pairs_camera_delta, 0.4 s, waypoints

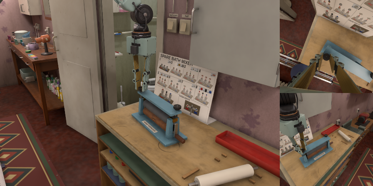R 8 -38 1138, 0 92 38, 78 24 -58, 30. Base. Camera 591, 0 -92 -38

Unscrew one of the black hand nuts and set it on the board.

position x=+0 y=-1 z=+0 rotation rx=-0.1 ry=-34.8 rz=-14.4 grip=-30
